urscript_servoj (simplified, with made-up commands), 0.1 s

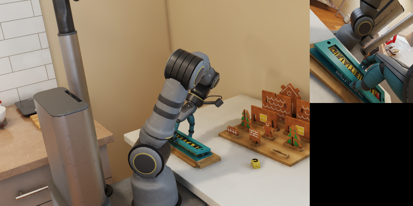R joints 45 24 78 115 3 94 -142, 250 132 50, -11 3 -99, -99 0 11, 48, tips 12 9 104, 17 70 105, 3 70 105. Torso joints 446. Base. Camera -356 -877 618, 43 83 -35, 86 -49 -12
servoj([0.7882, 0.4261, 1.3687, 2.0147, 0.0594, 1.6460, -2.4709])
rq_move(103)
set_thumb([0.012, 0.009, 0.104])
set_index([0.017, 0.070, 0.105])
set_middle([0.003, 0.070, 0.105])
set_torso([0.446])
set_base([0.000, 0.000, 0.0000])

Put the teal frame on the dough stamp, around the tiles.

servoj([0.9044, 0.3061, 1.4671, 2.0774, 0.0790, 1.5632, -2.5295])
rq_move(151)
set_thumb([0.015, 0.042, 0.096])
set_index([0.017, 0.049, 0.101])
set_middle([0.003, 0.058, 0.103])
set_base([0.000, 0.000, -0.0001])
